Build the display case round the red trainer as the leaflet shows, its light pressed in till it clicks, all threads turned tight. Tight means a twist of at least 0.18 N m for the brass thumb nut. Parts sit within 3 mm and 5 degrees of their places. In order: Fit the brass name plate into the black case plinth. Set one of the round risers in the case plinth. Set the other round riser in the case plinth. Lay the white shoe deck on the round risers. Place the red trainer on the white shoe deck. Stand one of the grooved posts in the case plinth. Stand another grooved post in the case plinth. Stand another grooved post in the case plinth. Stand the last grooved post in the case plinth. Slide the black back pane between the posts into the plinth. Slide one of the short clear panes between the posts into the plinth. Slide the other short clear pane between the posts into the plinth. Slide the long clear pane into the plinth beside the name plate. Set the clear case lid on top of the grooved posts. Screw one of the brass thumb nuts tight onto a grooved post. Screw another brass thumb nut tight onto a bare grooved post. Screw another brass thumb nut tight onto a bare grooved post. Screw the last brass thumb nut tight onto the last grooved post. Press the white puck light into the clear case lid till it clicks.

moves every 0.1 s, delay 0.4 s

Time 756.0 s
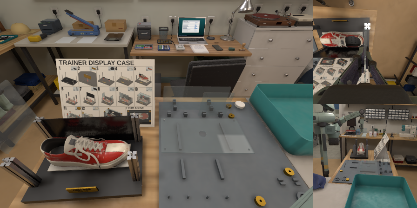C540 R400559317500600500400500494002e410537236 E471541

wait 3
R499506501499500501500
R499512502499500502500
R499512501
R499508500
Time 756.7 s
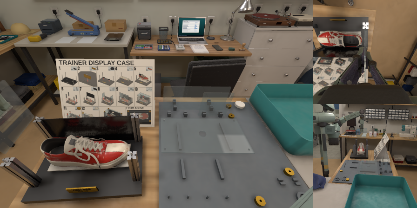C540 R400559317500600500400500494002e410537236 E471541

hold
hold
hold
R501500500
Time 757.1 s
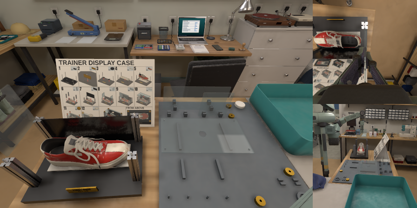C540 R399564317498600499400498494002e409539235 E471541

R501501499
R500502499
R500503500
R500504500
R500505500
